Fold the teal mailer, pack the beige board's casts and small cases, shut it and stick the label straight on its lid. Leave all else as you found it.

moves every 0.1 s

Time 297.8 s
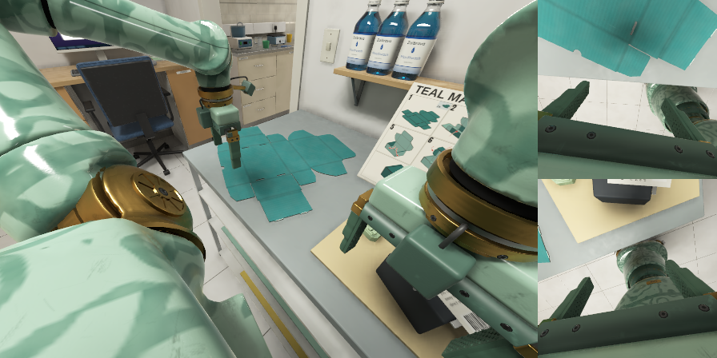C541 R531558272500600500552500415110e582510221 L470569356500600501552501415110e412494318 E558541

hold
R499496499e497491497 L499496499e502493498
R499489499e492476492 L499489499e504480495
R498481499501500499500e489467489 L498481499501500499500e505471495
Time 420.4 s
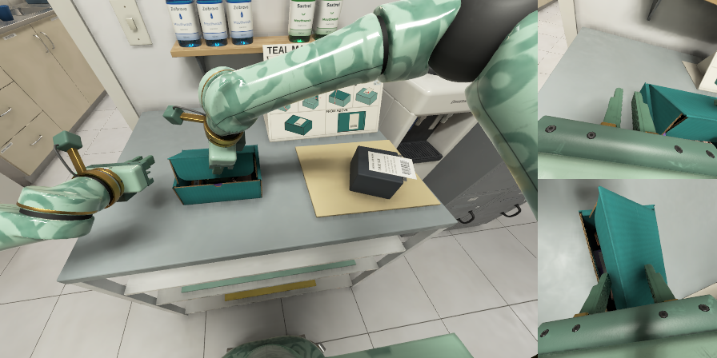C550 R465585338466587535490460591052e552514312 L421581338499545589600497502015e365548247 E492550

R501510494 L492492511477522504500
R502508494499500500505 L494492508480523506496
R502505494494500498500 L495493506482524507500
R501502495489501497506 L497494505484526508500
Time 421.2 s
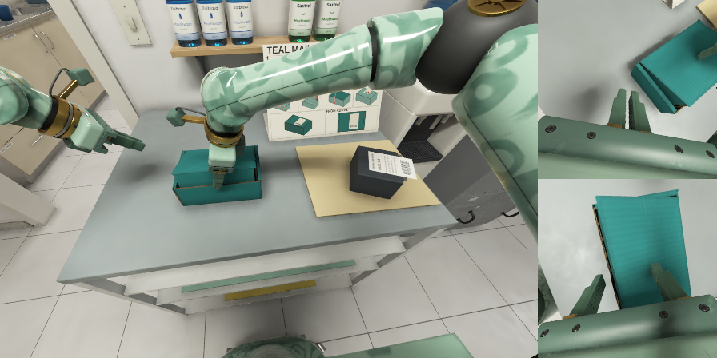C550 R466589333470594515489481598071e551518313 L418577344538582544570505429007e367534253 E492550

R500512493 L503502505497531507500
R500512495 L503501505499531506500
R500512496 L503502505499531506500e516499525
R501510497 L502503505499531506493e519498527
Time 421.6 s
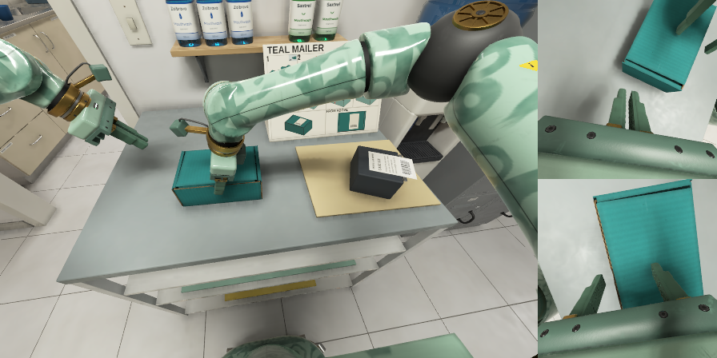C550 R466594331470594514489482598071e551521314 L419578347545587521529508405006e374534265 E492550

R500508498 L502502505499531506500e522499528
R500506499 L502502505499528505500
L501501503500517503500
hold
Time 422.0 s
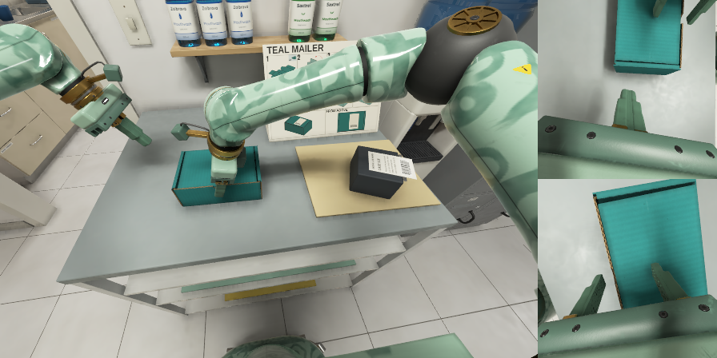C550 R466595331470594514489482598071e550522314 L420579349544590505495508400000e382534275 E492550

R500503499
hold
L500500500
hold
R501500499499500500493
R503488501
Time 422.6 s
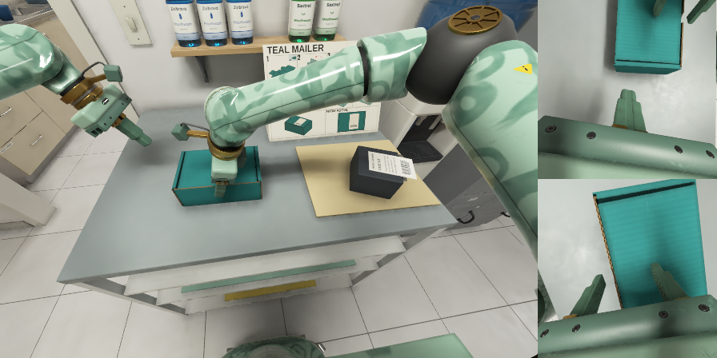C550 R466595331470594515489482598064e551522314 L420579349544590505496508400000e382534275 E492550

R507474503499500500484e507485497
R512466506e514479495
R516468508500500499485e517482495
R518469509
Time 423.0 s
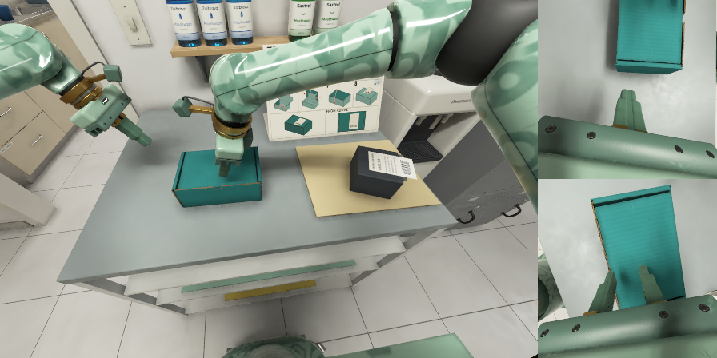C550 R471583334470594514489482598033e556514312 L420579349544590505496508400000e382534275 E492550

R516472508
R510483505
hold
R500499500
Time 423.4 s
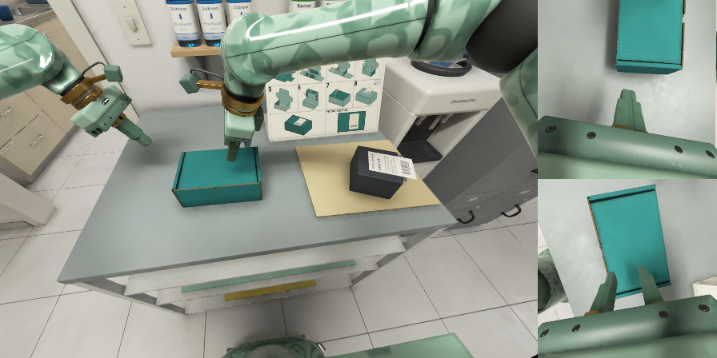C550 R476575336471595514489482598033e561511311 L420579349544590505496508400000e382534275 E492550

hold
R500499499 B500500499
B497500489
B491500472
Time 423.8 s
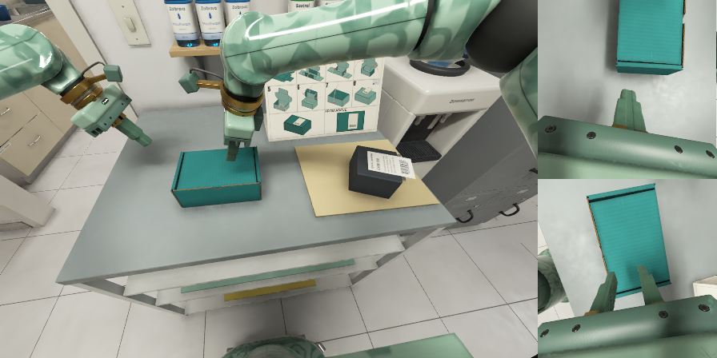C550 R476575336471595514489482598033e561511311 L420579349544590505496508400000e383534275 E492550

B487500457
R502498498500500501500 B486499453
B487499460
B492500476
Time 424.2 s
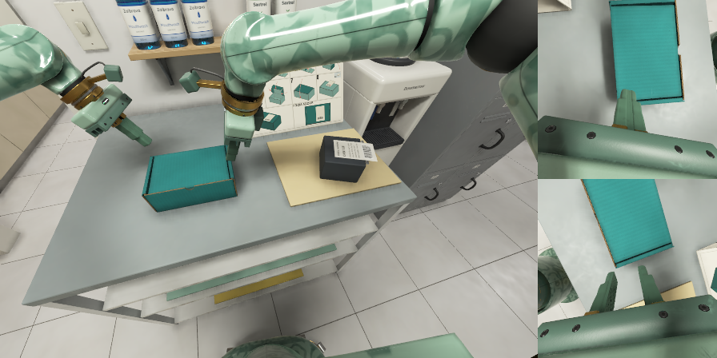C550 R476575336470594514489482598033e560511311 L420579349544590505496508400000e382534275 E492550

hold
L498500500500500500500
hold
hold
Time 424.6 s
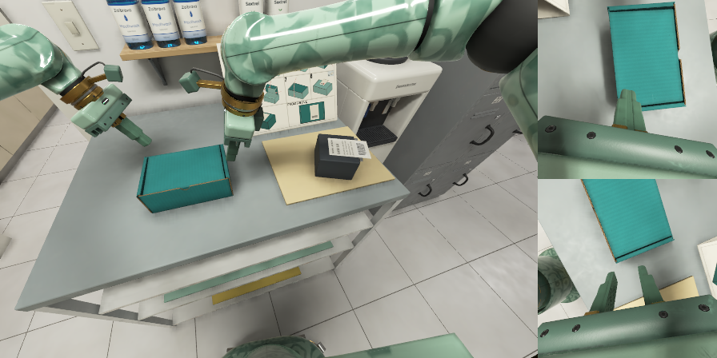C550 R476575336470595514489483598033e561511311 L420579349544590505496507400000e382534275 E492550

hold
hold
hold
R525499505506492501500 L497501500504500501500
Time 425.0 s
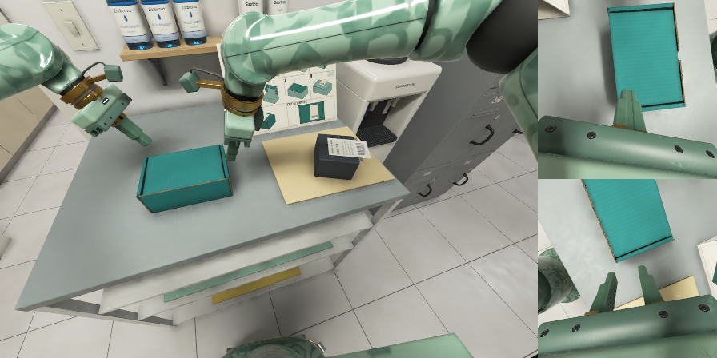C550 R476575336470594514489482598033e561511311 L420579349544590505496508400000e382534275 E492550

R549499511512484502500 L494502501508500502500
R559500513514481503500
R558500512514481503500 L500500500502500500500
R556500512514481502500e562519478
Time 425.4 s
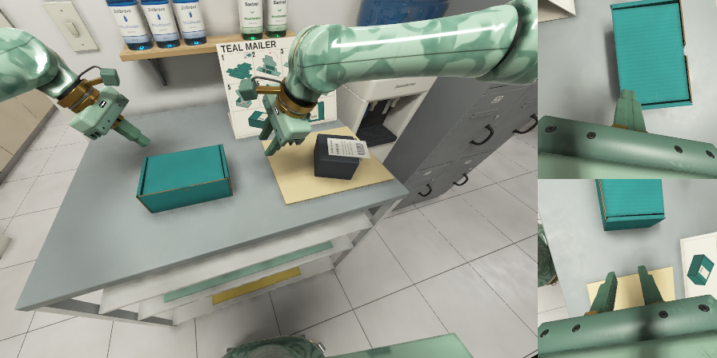C550 R499575341461589523465462586033e588518307 L418580349542590512495515401000e379535273 E492550

R556500512514481502500
R556499512513482503500
R556500512512482504500 L500499499
R555500513512481506500
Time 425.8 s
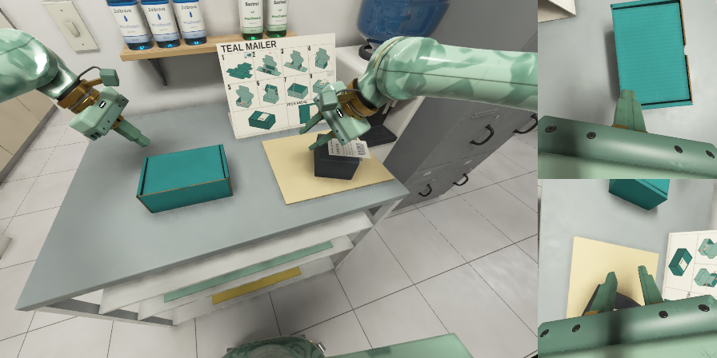C550 R524575347450582529446445564033e613529293 L418580349542590512496515401000e379535272 E492550

R554500513511481508500
R554500512510482509500
R554500512510482510500
R554500512510481510500e511509482
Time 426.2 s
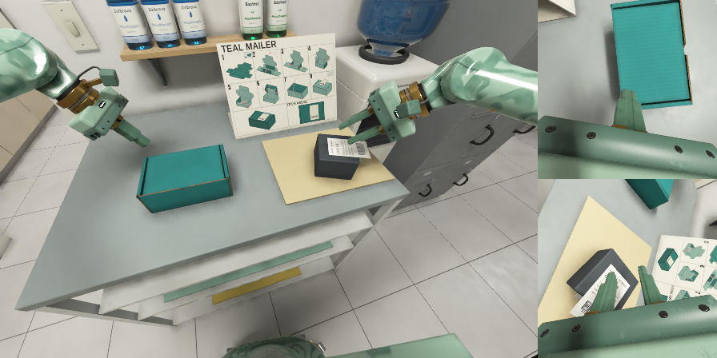C550 R549575352432569524441429538033e625539279 L418580349542590512496515401000e379535272 E492550

R552500512510482510500
R541499509508486508500
R528499506506490506500
R521499505505491505500e495517507
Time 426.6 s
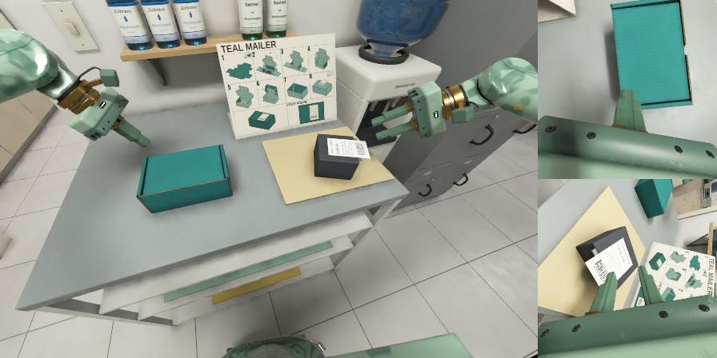C550 R567575357420557516445418516033e625542277 L418580349542590512496515401000e379535272 E492550

R522499504504492504500e492530510
R519502503503494503500e492527508
R510501501e495514505
Re499502502
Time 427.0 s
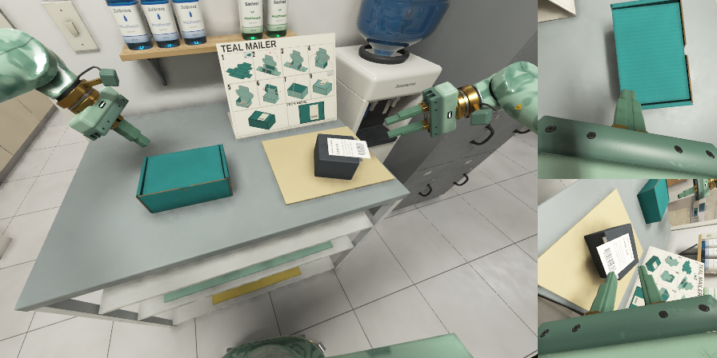C550 R575575358416553511447415507033e623551280 L418580349542590512496515401000e379535272 E492550

R499499499500500500500
hold
hold
R498510500501500508500e494524500
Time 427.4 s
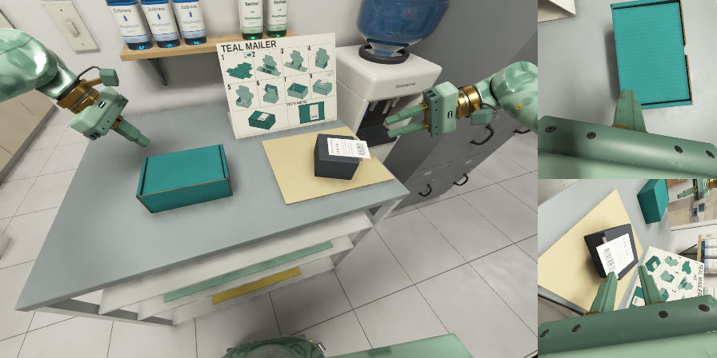C550 R575575358416553511447415507033e623551280 L418580349542590512496515401000e379535272 E492550

R497522500502500517500e487548500
R499530500502500521500e479557500
R500530500503500522496e471555503
R492528500503501523500e464550505
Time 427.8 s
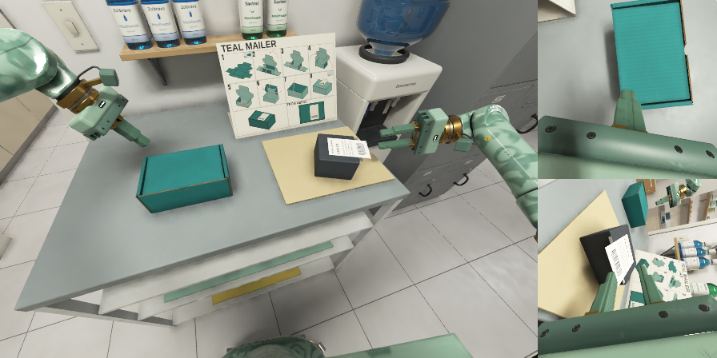C550 R575586358404526512474404503030e614573280 L418580349542590512496515401000e379535272 E492550

R482524501502501523488e460542507
R478515502502500517500e466530507
R480506502501500509500e477518505
R488500501500500504500e488509502
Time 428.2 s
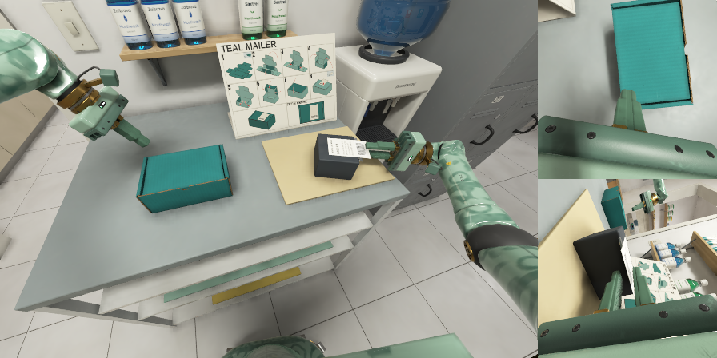C550 R567594359401501513499400500018e600587283 L418580349542590512496515401000e379535272 E492550

R496499500500500501483
hold
hold
hold
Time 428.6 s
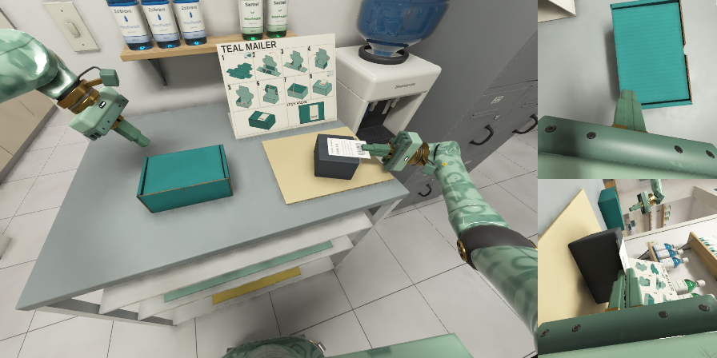C550 R566593360401499513501400499000e599588283 L418580349542590512496515401000e379535273 E492550

R500501500
R500497500499500497500
R501491499499500494500e502500499
R505478499498500490500e508494499
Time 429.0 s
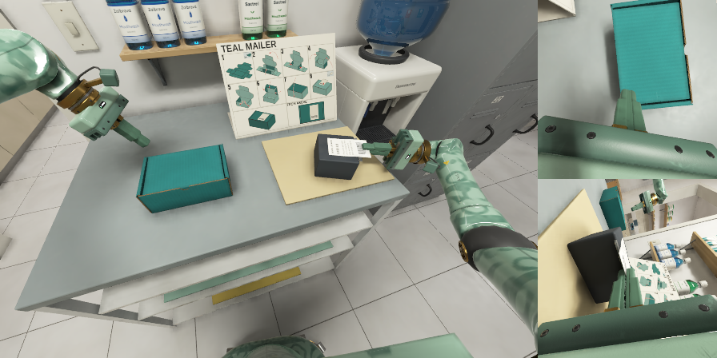C550 R566591359401503513497400500000e599588282 L418580349542590512496515401000e379535272 E492550

R510465499498500486500
R510470498499500489500
R504487499
R500497500
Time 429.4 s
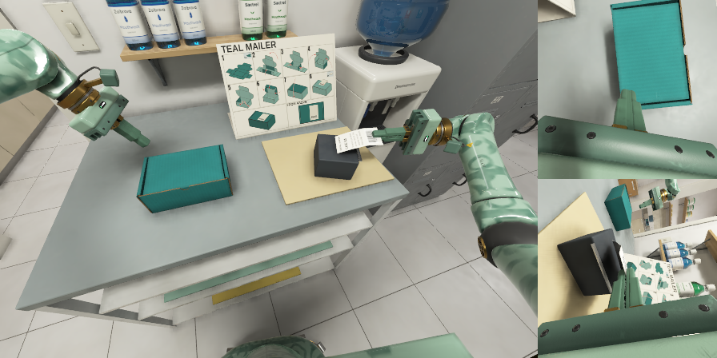C550 R569581359403518514483402502000e605583282 L418580349542590512496515401000e379535273 E492550

hold
R499499499
R484494500500504500500
R462488502499510499500
